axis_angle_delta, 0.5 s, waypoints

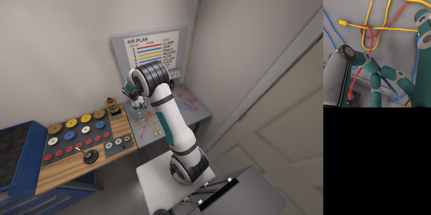R 622 31 102, 5 -27 -96, 67 72 -17, 10, tips 0 -11 129, 90 -29 145, 10 9 132, -11 11 132, -91 -29 145. Base. Camera 12 153 820, 57 -29 -77, -45 -89 0

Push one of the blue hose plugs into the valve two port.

position: 2.4 -2.9 2.5; rotation: -0.10 -0.35 0.93 40.5; gripper: 0.0; thumb: 0.0 0.0 0.0; index: 0.1 0.0 0.0; middle: -0.4 -0.2 -0.3; ring: 0.4 -0.1 -0.3; little: 0.1 0.0 0.0
base: 0.0 0.0 0.0
